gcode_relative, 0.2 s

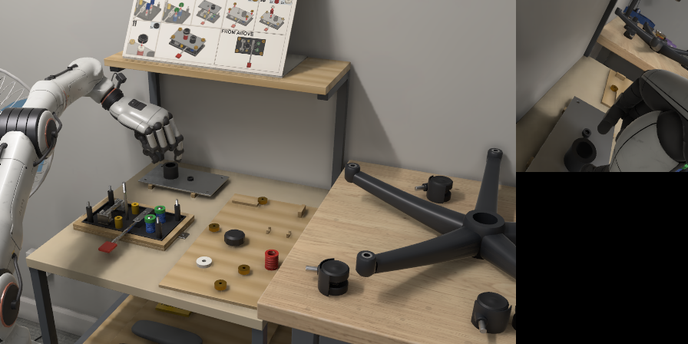R 789 105 81, 15 -21 -97, 6 -97 22, 30, tips 22 31 177, 21 102 178, 9 61 105, -14 57 94, -31 55 85. Base. Camera -494 -785 785, 81 39 -44, 43 -90 1

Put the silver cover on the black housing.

G91 G1 X5.9 Y-2.3 Z-1.1
